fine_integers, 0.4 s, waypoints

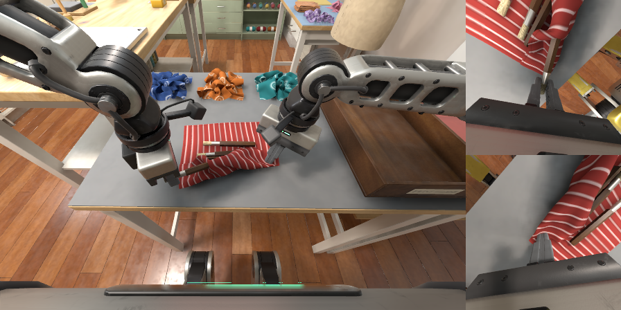R 358 -93 15, 0 18 -98, 50 85 15, 0. L 291 128 38, 0 0 -100, -91 -41 0, 11. Base. Head 0 53. Camera 114 0 347, 61 0 -80, 0 -100 0
35809,-9332,1530,-7975,-29766,-2631,0,29090,12821,3844,26396,-17024,-23,1149,0,0,0,9,9205

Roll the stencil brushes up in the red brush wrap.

35810,-9325,1515,-7972,-29780,-2600,345,28164,15250,4240,26324,-17191,-41,801,-1,3,1,5,9201
